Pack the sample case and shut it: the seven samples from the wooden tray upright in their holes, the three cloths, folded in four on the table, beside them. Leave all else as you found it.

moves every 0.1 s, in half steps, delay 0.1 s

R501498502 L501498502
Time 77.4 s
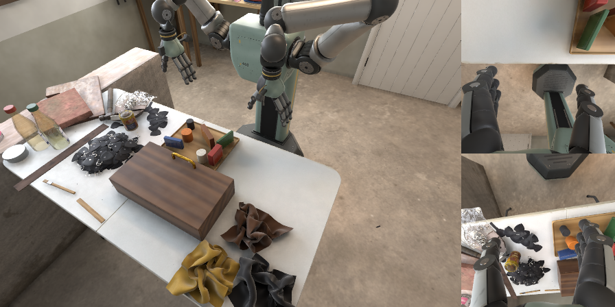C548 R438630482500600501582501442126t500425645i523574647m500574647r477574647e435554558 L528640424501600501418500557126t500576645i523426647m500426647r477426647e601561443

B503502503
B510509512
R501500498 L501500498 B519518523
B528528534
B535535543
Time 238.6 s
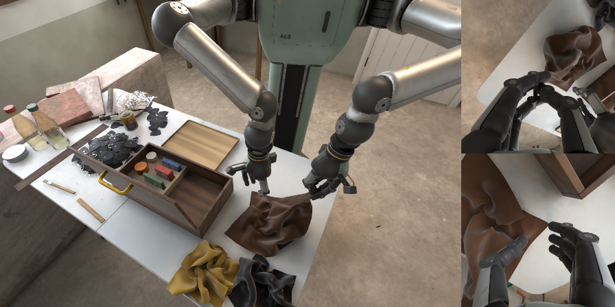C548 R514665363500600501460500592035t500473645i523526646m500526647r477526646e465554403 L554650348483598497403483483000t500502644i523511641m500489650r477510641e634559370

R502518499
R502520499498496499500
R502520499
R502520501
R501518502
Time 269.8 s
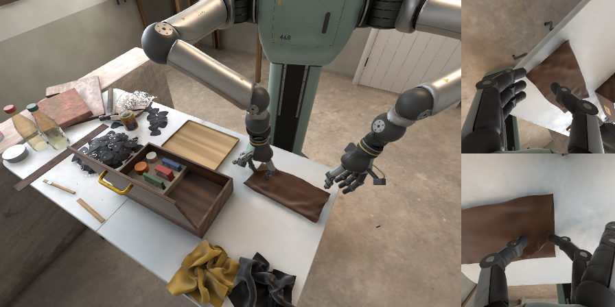C548 R519675385507600495424508564034t500474645i523602629m500525647r477603629e453567408 L577664362467594491409466476040t500530645i523472647m500472647r477472647e666562384

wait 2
Rt500503500m500497500
Rt500504500m500495500
R502498501t500504500
R502498499t500504500m500495500
Rt500504500m500495500
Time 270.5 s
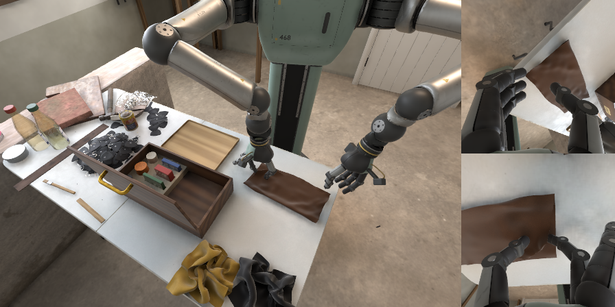C548 R519675384507600495424508565026t500477645i523602629m500521647r477603629e453567408 L577664362467594491409466476040t500530645i523472647m500472647r477472647e666562384

R502498501t500504500m500495500
R502498501t500504500m500495500
R502498499t500504500m500495500
R502496499t500504500m500495500
Rt500504500m500495500
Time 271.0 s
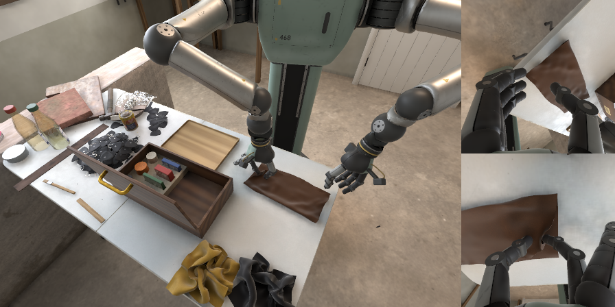C548 R520675384506600495424508565014t500482645i523602629m500514647r477603629e454567408 L577664362467594491409466476040t500530645i523472647m500472647r477472647e666562384

R502496501t500504500m500495500
R502494501t500504500m500495500
R500494500t500504500m500495500
R499496502t500504500m500495500
R499496502t500504500m500495500
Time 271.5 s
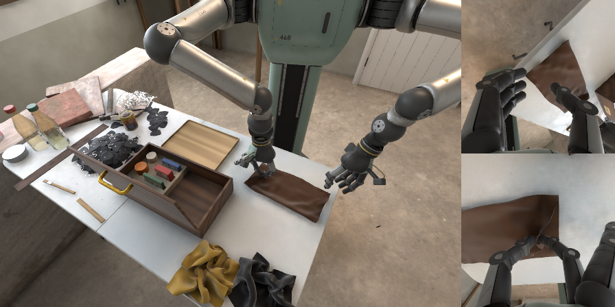C548 R521674383506600495424508565002t500488645i523602629m500507647r477603629e455566407 L577664362467594491409466476040t500530645i523472647m500472647r477472647e666562384

R499496502t500504501m500495500
Rt500505500m500494499
Rt500506500
Rt500503499m500495498
Rt500507497i500498501m500488495r500498502
R499496502t500512494i500495504m500482491r500494505
R498492501t500514494i500494505m500478489
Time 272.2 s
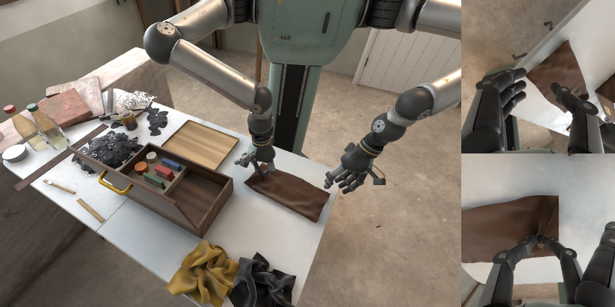C548 R521674383506600495424508565000t500489646i523602630m500506649r477602629e454566407 L577664362467594491409466476040t500530645i523472647m500472647r477472647e666562384

R496486501i500494505r500494505
R494482500i500494505r500494505
R494478498i500493505r500494505
R493474496i500493504r500493505
R491472495t500514494i500493504
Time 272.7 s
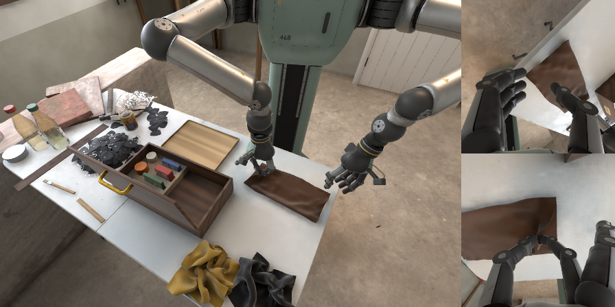C548 R520670383507600495424508565000t500490646i523593637m500506648r477594637e453564408 L577664362467594491409466476040t500530645i523472647m500472647r477472647e666562384

R492474493i500493504
R494476494i500493504r500498501
R494480494i500493504r500498501
R495486496i500494503r500497502
R496492499i500495502r500496502
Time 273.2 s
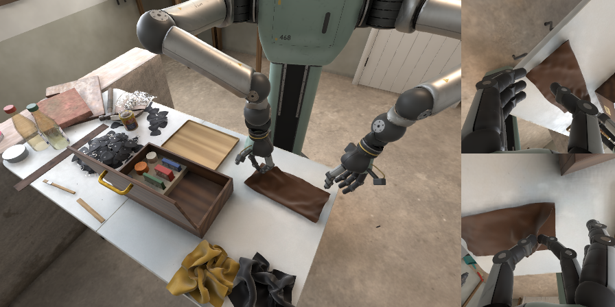C548 R518664381507600495424508565000t500490646i523582643m500506649r477588641e452560410 L577664362467594491409466476040t500530645i523472647m500472647r477472647e666562384

hold
Rr500499501
Rr500498501
Rr500498501 Lt500502500i500498500m500498500r500498500
Rr500501499 L497498503501492502500t500505500i500495500m500495500r500495500
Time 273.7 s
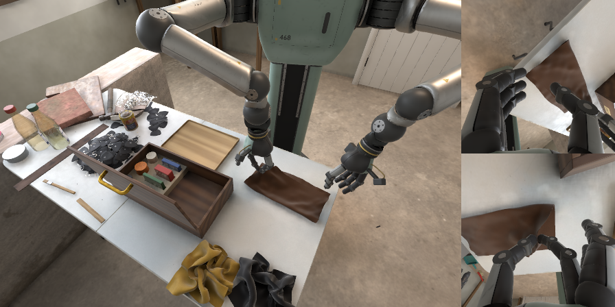C548 R517663380506600495424508565000t500490646i523577645m500506649r477585643e451559410 L577664362467594491409466476040t500530645i523472647m500472647r477472647e666562384

Rr500500499 L492496506503484503500t500509500i500491500m500492500r500492500
Rr500499500 L489496507507476504500t500511500i500489500m500489500r500489500
Rr500497501 L485494508509470505500t500512500i500488500m500488500r500488500
Rr500495502 L485494508510468507500t500512500i500488500m500488500r500488500e495500496
L484496510510468507500t500513500i500488500m500488500r500488500
